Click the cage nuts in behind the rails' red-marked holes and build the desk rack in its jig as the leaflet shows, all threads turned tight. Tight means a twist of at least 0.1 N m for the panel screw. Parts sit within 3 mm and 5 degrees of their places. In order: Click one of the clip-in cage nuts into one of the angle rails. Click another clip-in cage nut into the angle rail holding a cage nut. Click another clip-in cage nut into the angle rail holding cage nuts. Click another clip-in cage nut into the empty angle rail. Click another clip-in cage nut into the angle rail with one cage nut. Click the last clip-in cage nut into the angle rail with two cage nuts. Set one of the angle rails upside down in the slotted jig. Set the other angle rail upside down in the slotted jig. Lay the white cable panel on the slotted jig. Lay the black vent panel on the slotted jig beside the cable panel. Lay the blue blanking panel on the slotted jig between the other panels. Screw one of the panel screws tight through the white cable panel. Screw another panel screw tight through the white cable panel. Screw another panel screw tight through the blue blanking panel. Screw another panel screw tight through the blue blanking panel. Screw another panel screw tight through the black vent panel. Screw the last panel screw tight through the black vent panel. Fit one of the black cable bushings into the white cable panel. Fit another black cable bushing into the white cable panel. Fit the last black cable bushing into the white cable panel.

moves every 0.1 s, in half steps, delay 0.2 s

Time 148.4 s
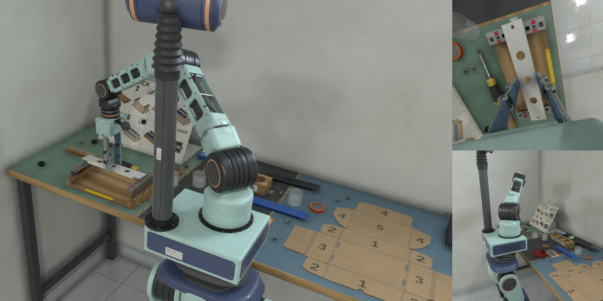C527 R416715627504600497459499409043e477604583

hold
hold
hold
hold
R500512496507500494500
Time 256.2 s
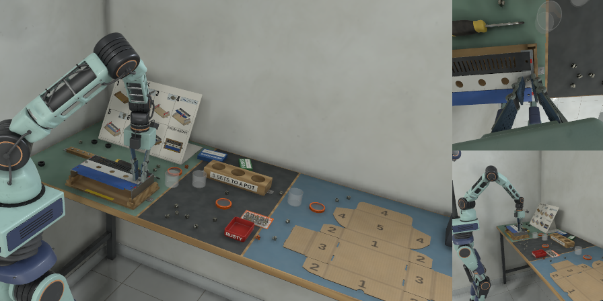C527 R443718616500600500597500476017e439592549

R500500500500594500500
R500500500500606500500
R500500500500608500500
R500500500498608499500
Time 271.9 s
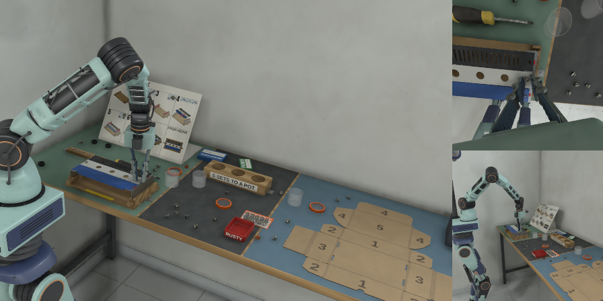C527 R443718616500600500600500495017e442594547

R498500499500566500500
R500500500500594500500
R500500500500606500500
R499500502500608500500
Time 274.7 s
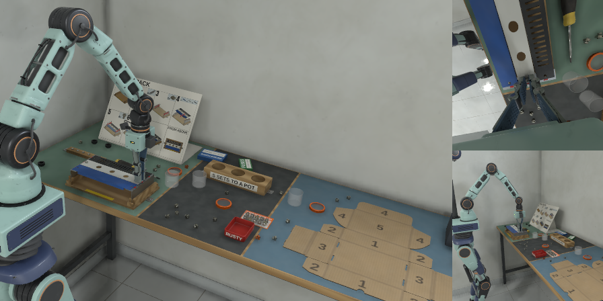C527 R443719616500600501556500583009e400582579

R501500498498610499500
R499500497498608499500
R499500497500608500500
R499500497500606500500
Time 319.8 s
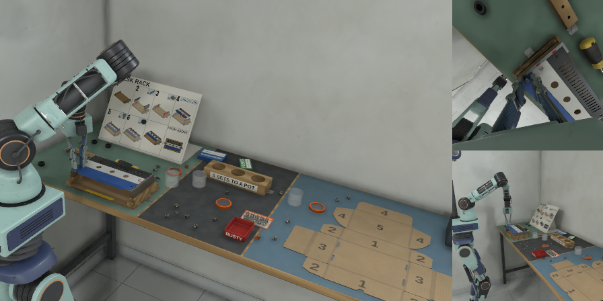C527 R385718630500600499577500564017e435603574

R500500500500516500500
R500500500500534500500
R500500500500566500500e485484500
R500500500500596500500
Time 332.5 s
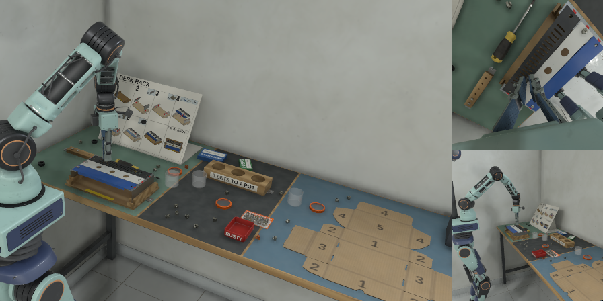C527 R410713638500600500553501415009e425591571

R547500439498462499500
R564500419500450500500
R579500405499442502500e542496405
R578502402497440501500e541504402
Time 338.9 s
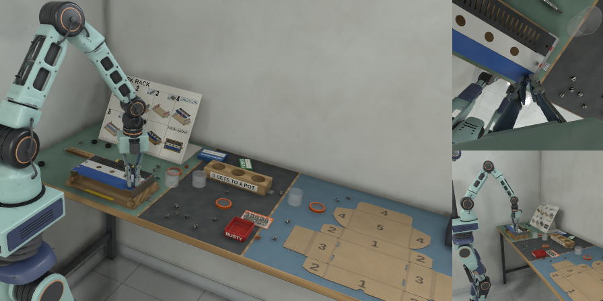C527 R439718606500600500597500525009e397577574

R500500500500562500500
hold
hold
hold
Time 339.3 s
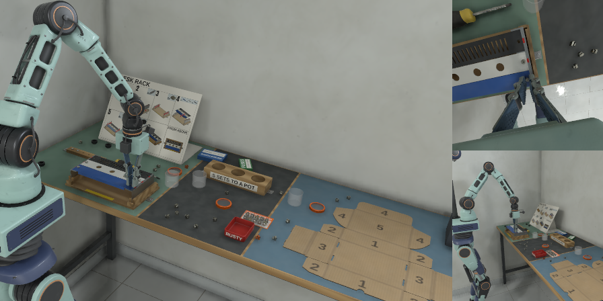C527 R439718606500600500592500461009e391579579

R500498500500484500510
R500498500500464500507
R500500500500434500500e523492481
R500500500500408500500
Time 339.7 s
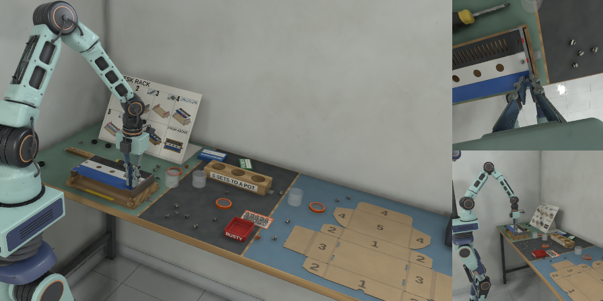C527 R439718606500600500593500464010e392579579

R500500500500398500500
R498500499500394500500
R500500500502394501500
R502500501501394503500
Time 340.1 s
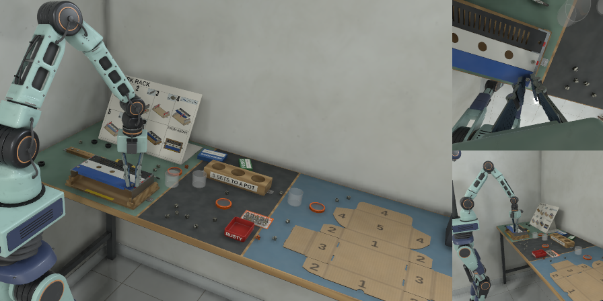C527 R439718606500600500594500534017e398577573

R500500500499394502500
R500500500500394500500
R500500500500394500500
R500500500500394500500
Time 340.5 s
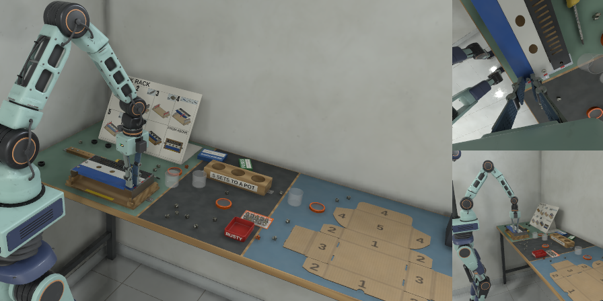C527 R439718606500600500542500591017e404576569

R500500500502396501500
R500500500501396503500
R500500500500394500500
R500500500500394500500
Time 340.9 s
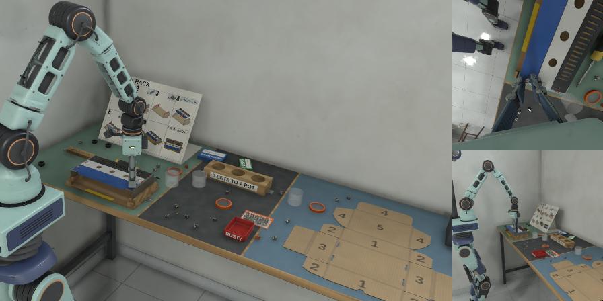C527 R439718606500600500474500597017e408576565

R498500499500394500500e532504474
R501500498500394500500
R500502500500394500500
R499502502499396502500
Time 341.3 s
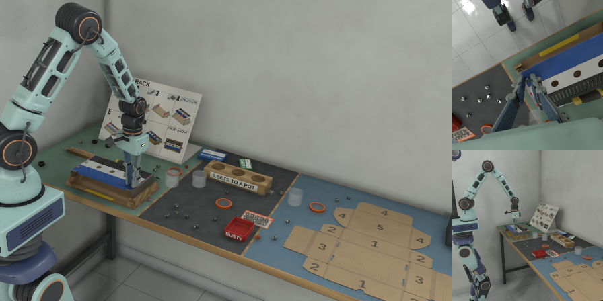C527 R439717606500600500413500550017e414576560

R500500500499394502500
R503500499502396501500
R500500500502394501500
R500500500500396500500
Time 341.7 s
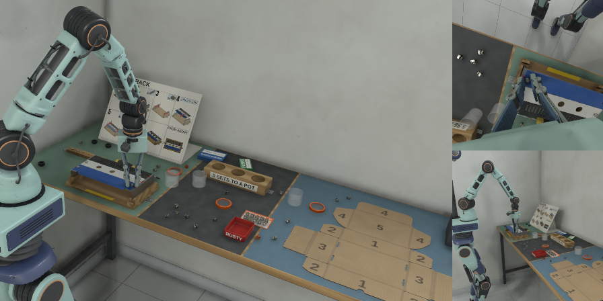C527 R439718606499600499407499463017e421578555

R500500500500394500500
R500500500500394500500
R500500500502394501500
R500502500502394501500
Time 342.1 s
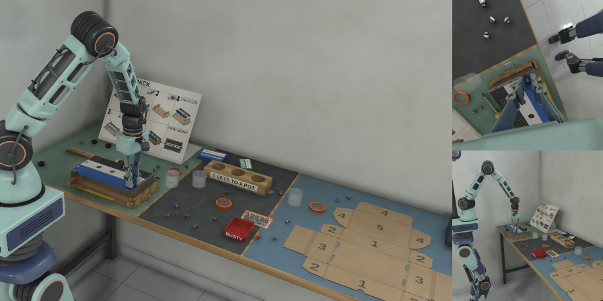C527 R439718606500600500452499412017e426580551

R500500500500394500500e536522472
R498500499500394500500
R500500500500396500500
R500500500500394500500
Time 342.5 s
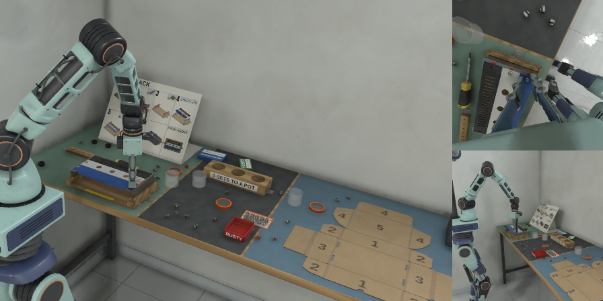C527 R439717606500600500538500407017e434585544

R502502501500394500500
R500502500500398500500
R500500500502424501500
R500500500501450503500
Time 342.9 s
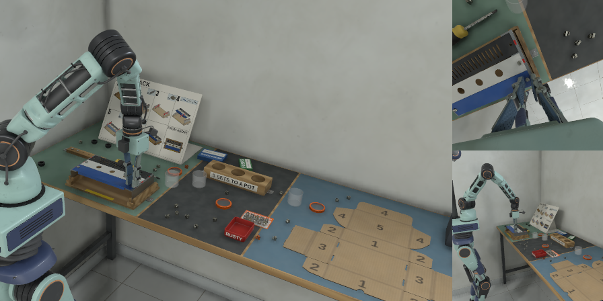C527 R439718606500600500588500453017e439589540

R500500500499476502500
R500500500500494500500
hold
R500500500
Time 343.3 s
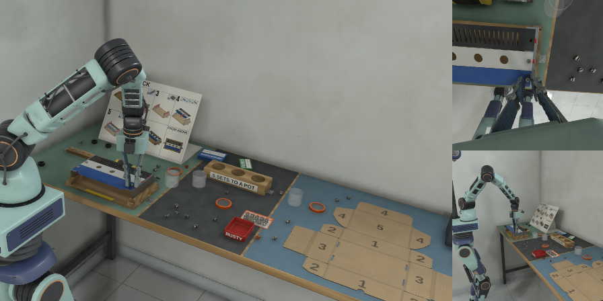C527 R439718606499600500600501492017e443592537

hold
R499500502
R499500502500502500483
R499500502500516500500
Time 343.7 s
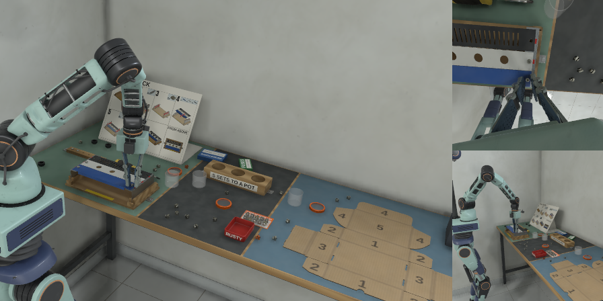C527 R439718606500600500600500492017e443592537

R501500503500534500500
R499500502500566500500
R499500502498594499500e476480520
R499500502498604499500
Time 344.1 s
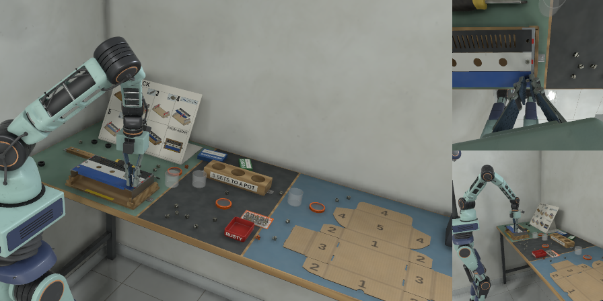C527 R439718606500600500598500480010e442591538

R499500502500608500500
R497500501500608500500
R497500501498608499500
R497500501498608499500
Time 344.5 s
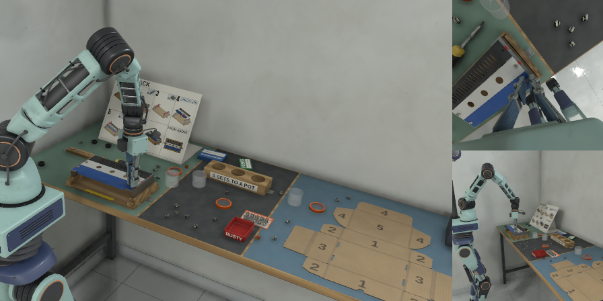C527 R439718606499600500550500413009e434585544

R497500501500608500500
R497500501500608500500
R497500501498608499500
R497500501498608499500
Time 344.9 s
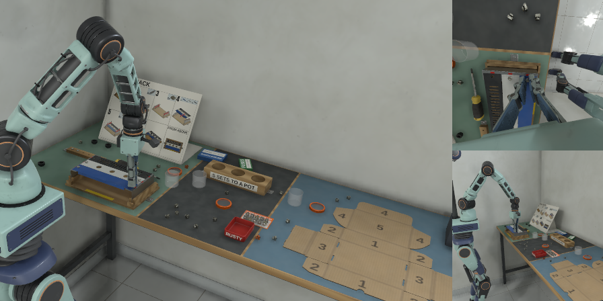C527 R439718606500600500482500402009e429582549

R499500502500608500500
R499500502499608502500
R498500504499608502500
R498500504500610500500e476492520
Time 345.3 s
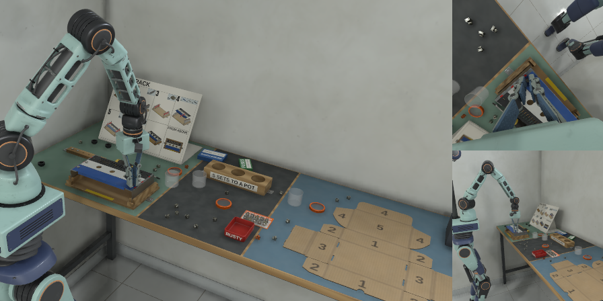C527 R439718606500600500416500445009e422579554

R498500504500608500500
R499500502500606500500
R499500502500608500500
R499500502500608500500
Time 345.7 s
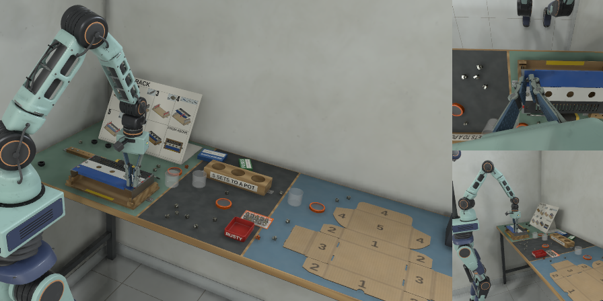C527 R439718606499600500403499523009e416577559

R499500502500608500500
R499500502498608499500
R499500502498608499500
R499500502500608500500
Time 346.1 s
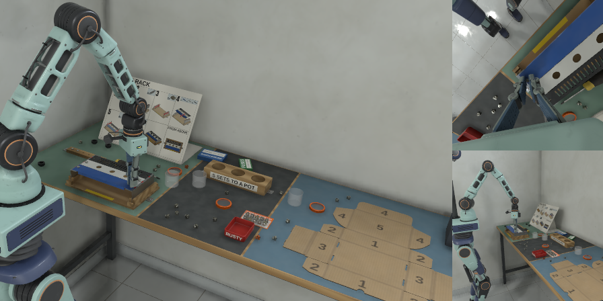C527 R439718606499600500449499586009e410576564

R499500502500608500500
R499500502500610500500
R499500502500606500500e476502516
R500500500501608498500
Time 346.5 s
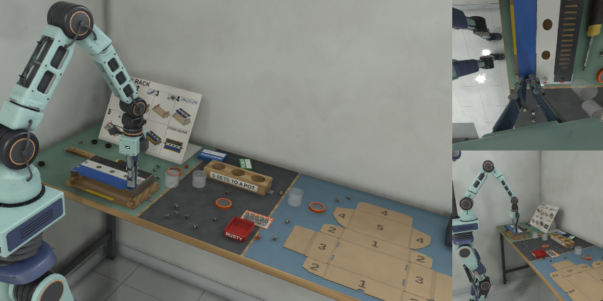C527 R439718606499600500528500596009e404577569

R500500500498608499500
R500500500498608499500
R500500500500608500500
R500498500500608500500
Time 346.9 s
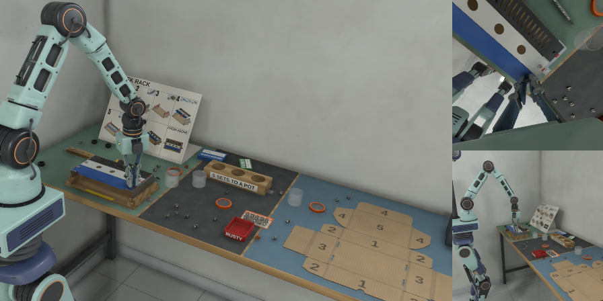C527 R439718606500600500589500546009e398577573

R500498500498602499500
R499498502498562499500e484504513
hold
R500498500500502500500
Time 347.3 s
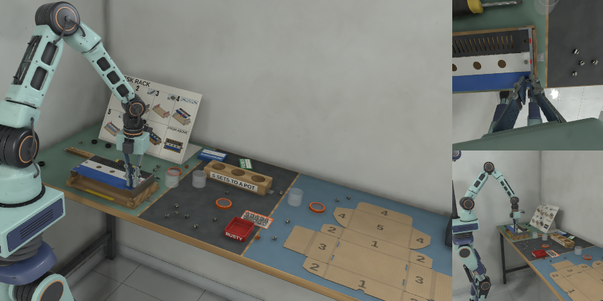C527 R439718606499600500595500470009e392579578

hold
R498498499500498500510
R498498499500484500508
R498500499500466500500
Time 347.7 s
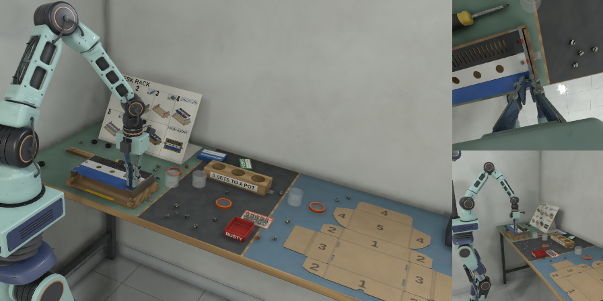C527 R439718606500600500592500460009e392579579

R500502500500436500500
R502500501500408500500
R501500498500394500500
R501500498499392502500
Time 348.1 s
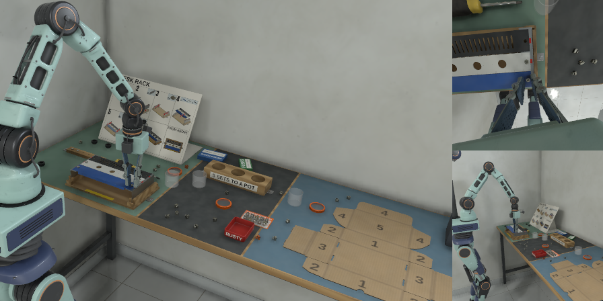C527 R439718606500600500599500486017e394578577

R500500500499392502500
R499500502502392501500
R500500500502392501500
R501500498500392500500
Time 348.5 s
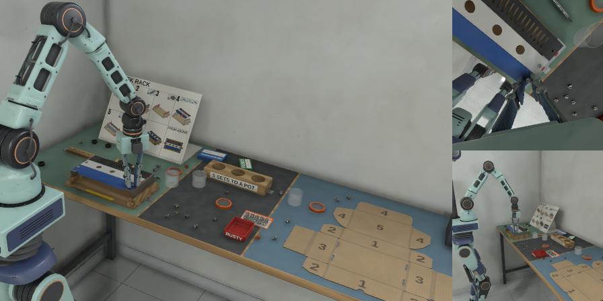C527 R439718606500600500580500560017e399577573

R500500500500394500500
R500500500499394502500
R500500500499396502500
R500500500500394500500e534500475
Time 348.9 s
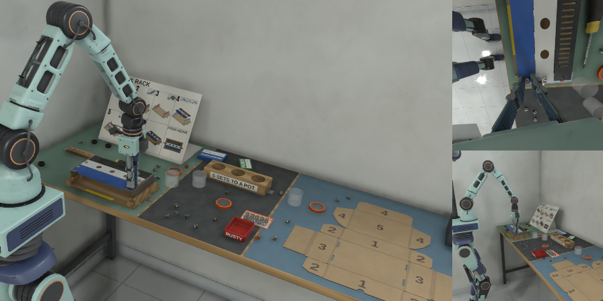C527 R439718606500600500512500599017e405576568

R500500500502392501500
R501500498501392503500
R500500500499394502500
R500500500500394500500
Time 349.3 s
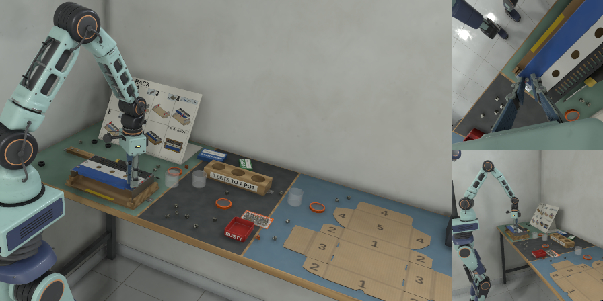C527 R439718606499600500430499571017e413577561

R500500500502394501500
R500500500502394501500
R500500500500394500500
R498502499500394500500
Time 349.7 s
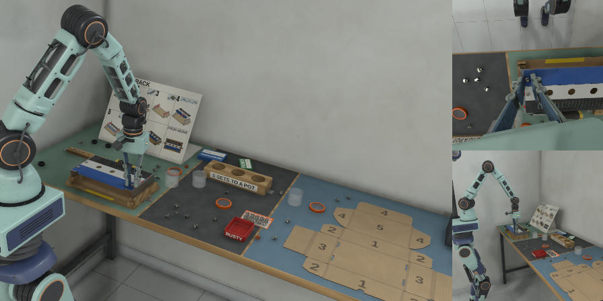C527 R439718606499600500401499510017e418577558

R500500500500394500500
R500500500500394500500
R500500500502394501500
R500500500502394501500
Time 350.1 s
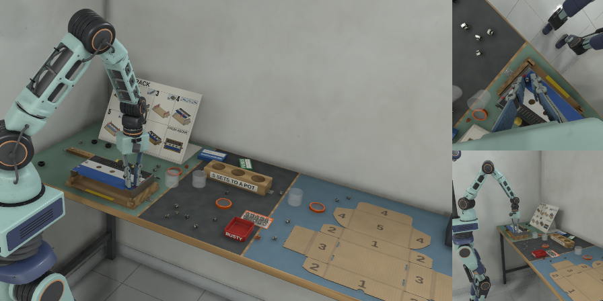C527 R439718606500600500423499436017e423579554

R501500498500392500500
R500502500500394500500e535522473
R500502500500394500500
R500500500500394500500
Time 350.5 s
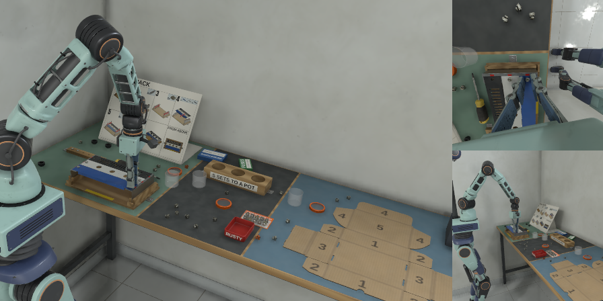C527 R439718606500600500492500400017e429582548

R498500499500394500500
R500500500502396501500
R500500500501394503500
R500500500499396502500
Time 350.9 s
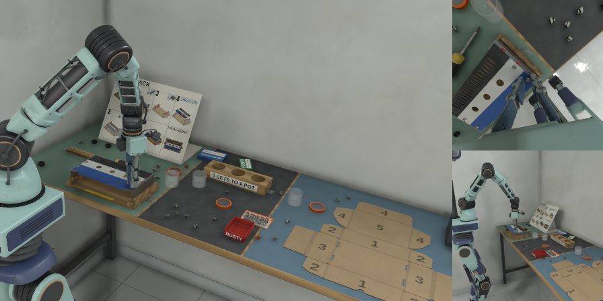C527 R439718606500600500566499425017e436587543

R500500500500422500500
R500500500500450500500
R500500500500478500500
hold
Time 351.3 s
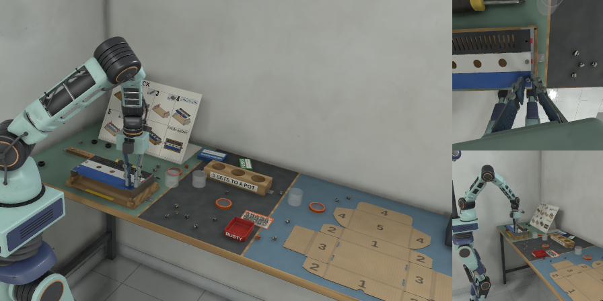C527 R439718606500600500599500486017e442592538

R500502500500500500500
hold
hold
hold
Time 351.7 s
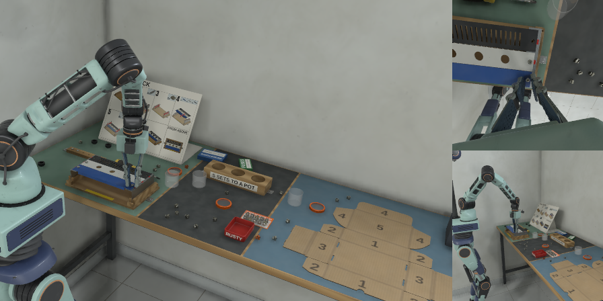C527 R439718606500600500600500496017e443593538

R500500500500502500483
R502500501500516500500e500500500
R502500501500534500500
R500500500500566500500
R500500500500594500500
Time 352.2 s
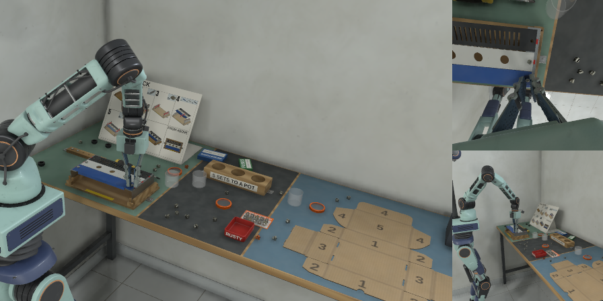C527 R439718606500600500599500488010e443592538

R500500500500606500500
R500500500498608499500
R500500500498610499500
R500500500498608499500e470480526
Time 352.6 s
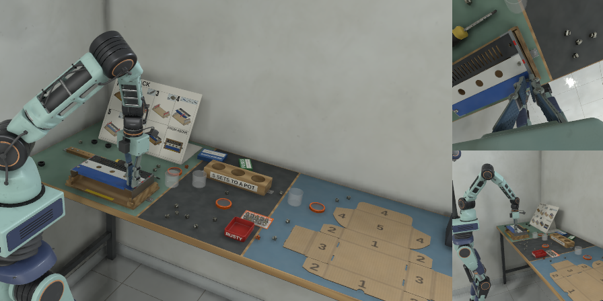C527 R439718606499600500576501435009e438588541

R500500500498608499500
R499500502498608499500
R500500500498608499500
R500500500498610499500
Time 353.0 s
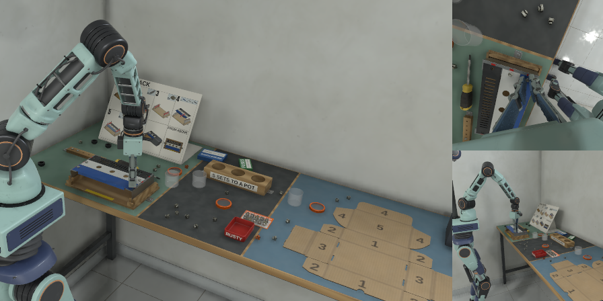C527 R439718606499600500505500400009e431583547

R500500500498610499500
R499500502498610499500
R499500502498610499500
R500500500498608499500
